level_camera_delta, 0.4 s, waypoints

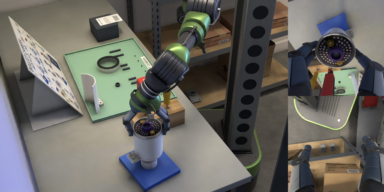R 211 1247 1883, -6 99 -15, -91 -12 -39, 126, tips 0 -75 146, 12 74 147, -12 74 147. L -28 874 905, 1 100 -1, -99 1 -11, 81, tips 0 49 145, 12 -50 146, -12 -50 146. Base. Camera 1902, -3 63 77, 100 4 0

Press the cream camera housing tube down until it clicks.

R500500499500500500500i500500500m500500500 L500511501501512500486t500465494i500530497m500530497 B500500500
